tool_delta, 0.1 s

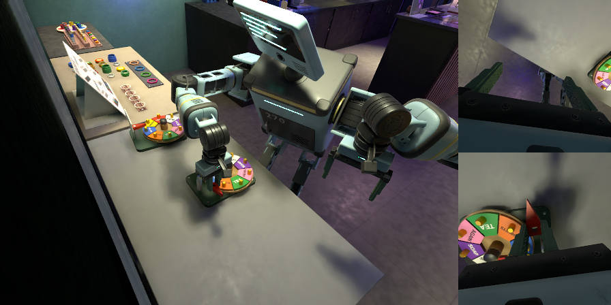R -22 648 579, 0 100 0, -76 0 -65, 23. L 330 475 442, 0 100 0, -80 0 60, 110. Base. Camera 740, 3 65 76, 100 -5 0

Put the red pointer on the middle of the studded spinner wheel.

R492501495500500481489 L500500500
